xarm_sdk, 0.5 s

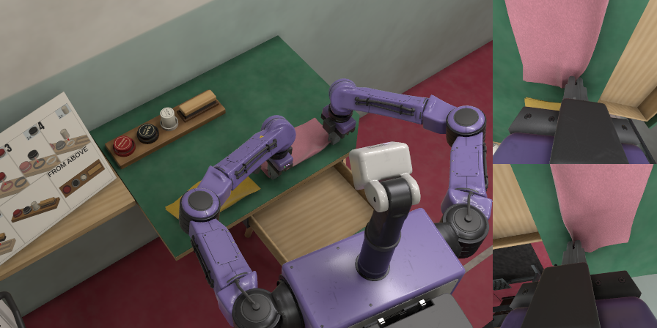R 583 -224 834, 5 1 -100, 97 22 5, 2. L 544 -9 834, 6 1 -100, -97 -22 -7, 3. Base. Camera -371 440 2368, 53 -21 -82, -40 -92 -2
right.set_servo_cartesian([583.1, -224.4, 834.1, 177.0, -0.1, 103.0])
right.set_gripper_position(21)
left.set_servo_cartesian([543.9, -8.5, 834.0, -176.3, -0.3, -77.4])
left.set_gripper_position(23)
base.move(0.0, 0.0, 0.0)

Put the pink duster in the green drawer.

right.set_servo_cartesian([586.2, -223.4, 879.0, 178.1, 0.1, 102.5])
right.set_gripper_position(13)
left.set_servo_cartesian([547.6, -8.1, 878.7, -177.4, -0.4, -78.5])
left.set_gripper_position(22)
